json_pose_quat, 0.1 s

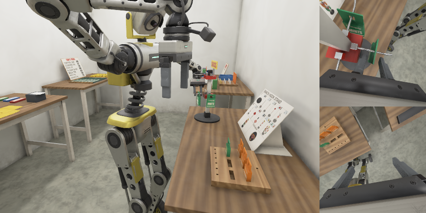R 348 -319 1165, 0 0 -100, 0 -100 0, 110. L 144 607 911, 23 -45 -86, -89 -46 0, 36. Base. Camera 541 -782 1277, -44 84 -31, 89 46 -1
{"right": {"position": [0.348, -0.319, 1.165], "rotation": [0.000, 1.000, 0.000, 0.000], "gripper": 0.110}, "left": {"position": [0.144, 0.607, 0.911], "rotation": [0.137, 0.826, -0.500, 0.224], "gripper": 0.036}, "base": [0.000, 0.000, 0.000]}

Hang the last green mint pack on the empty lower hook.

{"left": {"position": [0.133, 0.617, 0.939], "rotation": [0.138, 0.824, -0.503, 0.223]}}
